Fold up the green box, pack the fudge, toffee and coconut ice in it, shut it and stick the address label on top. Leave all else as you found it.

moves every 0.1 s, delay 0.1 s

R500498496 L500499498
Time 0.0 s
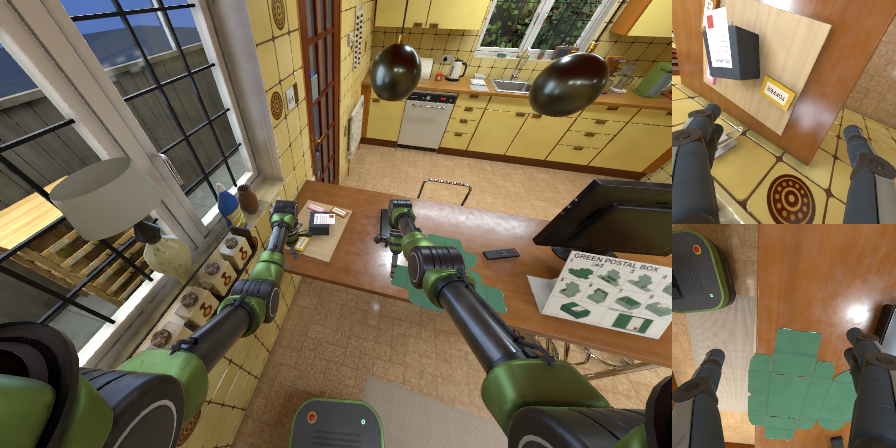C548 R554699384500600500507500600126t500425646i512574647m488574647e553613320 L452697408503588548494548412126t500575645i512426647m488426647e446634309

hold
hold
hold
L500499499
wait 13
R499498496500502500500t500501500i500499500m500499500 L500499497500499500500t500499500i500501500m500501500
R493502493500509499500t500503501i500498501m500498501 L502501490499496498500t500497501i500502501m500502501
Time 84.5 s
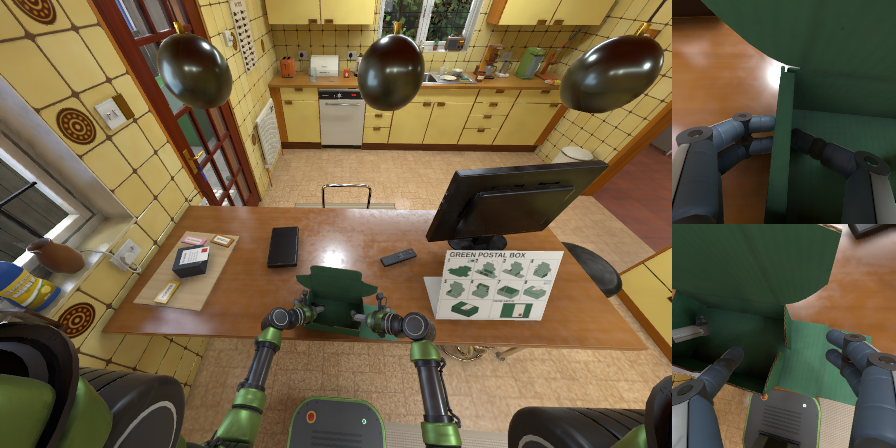C547 R525704331482581555598513513089t500447646i512553647m488553647e551656217 L470728350509575566599500486010t500512628i512485631m488486630e440658234

R494504508497513501500t500507500i500492500m500493500 Lm500501500
R495505507499511500500t500504500i500496500m500496500 Lm500500499
R496506506500509500500t500504500i500496500m500493497 Lm500500499
R497508505502506499500t500504497i500495497m500496498
R498510505503505499500t500508491i500491491m500495495
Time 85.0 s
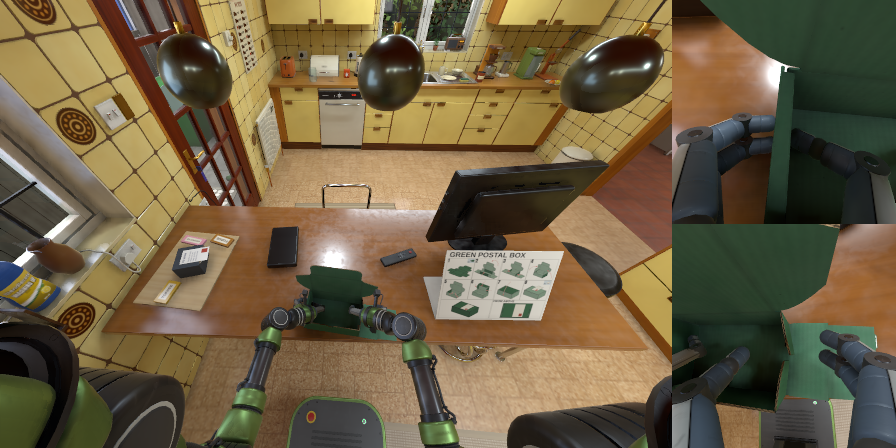C547 R523706334490583555599514496074t500454646i512546647m488544646e553656218 L470728350509575566599500486010t500512628i512485631m488485630e440658234

R498515505506503498500t500505493i500494493m500495493 Lm500501500
R498521506508502498500t500508489i500493489m500491488
R498526507511501497500t500504493i500496493m500496493
R497528507511501497500t500505493i500496493m500496493
R493526506509501497500t500502498i500501500m500501500
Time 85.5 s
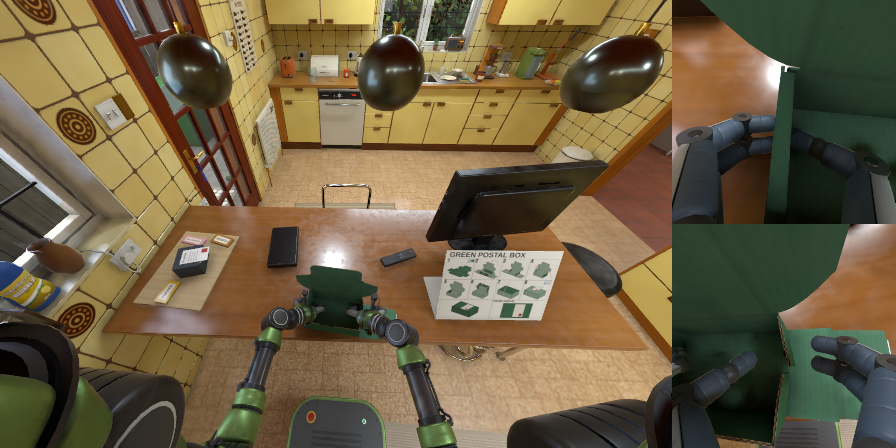C547 R522714337495577563599512494053t500464633i512534634m488535635e554656217 L470728350509575566599500486010t500512628i512485631m488485630e440658235

R488522504t500503500i500499500m500497499
R481515503t500502498i500498498m500497498 Lm500500501
R477509503t500502499i500498499m500498499
R475504504t500504498i500497499m500497499 Lm500501500
R477501503t500500499i500499499m500499499
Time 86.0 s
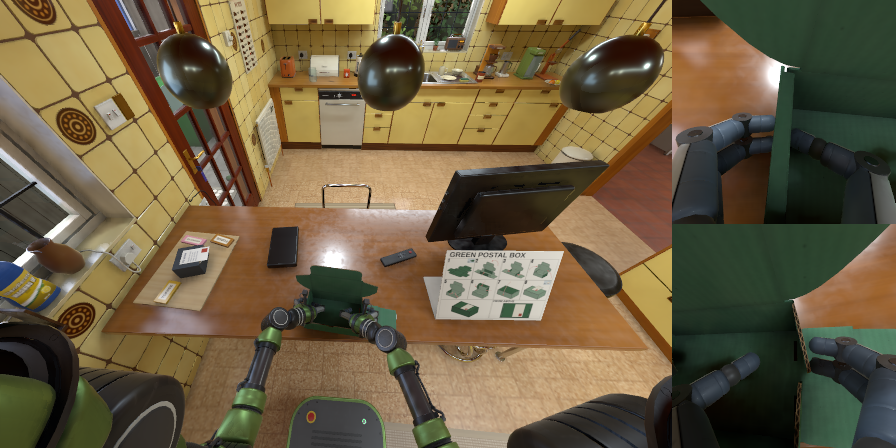C547 R516721339497573568599510494047t500468631i512532632m488532632e556657220 L470728350509575566599500486010t500512628i512485631m488485631e440658234

R484500502t500501499i500499499
R493499501t500498499i500500498m500500498
R507498499
R518494496499500500500t500499500
R524482494493501500500
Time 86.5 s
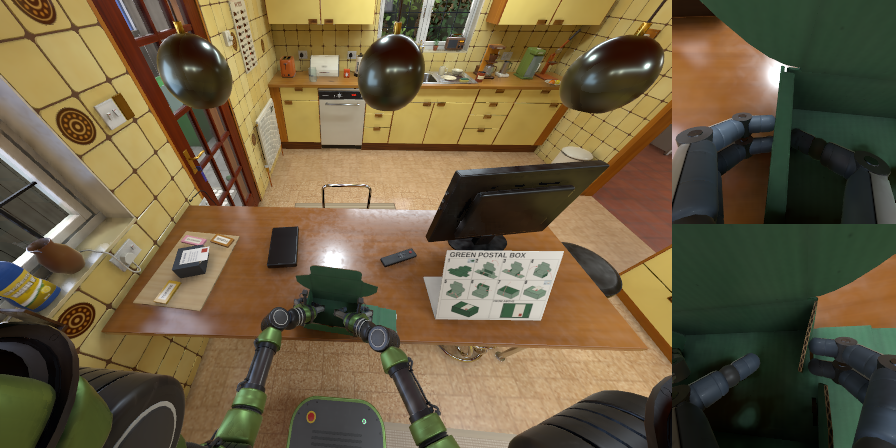C547 R513721340497574568599510494046t500468629i512531630m488531630e557657222 L470728350509575565599500486010t500512628i512485631m488485630e440658234

R524471493487501501500
R525468492482502501500
R527473492479502500500 Lm500501499
R530485491478502500500
R534497490478501501500
